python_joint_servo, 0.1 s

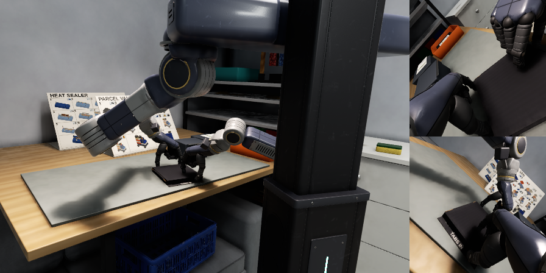R joints 11 17 -76 107 -11 -68 35, 368 121 33, 19 14 -97, 79 56 24, 29, tips 15 17 125, 15 78 125, 6 44 74, -10 40 66, -21 39 60. L joints 49 57 -77 75 87 -74 -62, 510 174 24, 0 1 -100, -18 98 1, 50, tips 16 -2 124, 15 -91 126, 6 -43 74, -10 -40 66, -21 -39 59. Torso joints 623. Base. Camera -546 366 363, 93 -30 -20, -30 -95 4
right.servo_j([0.199, 0.300, -1.326, 1.870, -0.187, -1.182, 0.616])
right.gripper.move(0.029)
right.move_thumb(0.015, 0.017, 0.125)
right.move_index(0.015, 0.078, 0.125)
right.move_middle(0.006, 0.044, 0.074)
right.move_ring(-0.010, 0.040, 0.066)
right.move_little(-0.021, 0.039, 0.060)
left.servo_j([0.852, 1.003, -1.346, 1.317, 1.512, -1.286, -1.077])
left.gripper.move(0.050)
left.move_thumb(0.016, -0.002, 0.124)
left.move_index(0.015, -0.091, 0.126)
left.move_middle(0.006, -0.043, 0.074)
left.move_ring(-0.010, -0.040, 0.066)
left.move_little(-0.021, -0.039, 0.059)
torso.move(0.623)
base.move(0.000, 0.000, 0.000)

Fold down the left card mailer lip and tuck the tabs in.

right.servo_j([0.188, 0.314, -1.314, 1.868, -0.161, -1.206, 0.614])
right.gripper.move(0.031)
right.move_thumb(0.013, 0.016, 0.124)
right.move_index(0.016, 0.084, 0.125)
right.move_little(-0.022, 0.039, 0.060)
left.servo_j([0.853, 1.003, -1.348, 1.321, 1.513, -1.291, -1.078])
left.gripper.move(0.049)
left.move_thumb(0.016, -0.003, 0.124)
left.move_index(0.016, -0.090, 0.126)
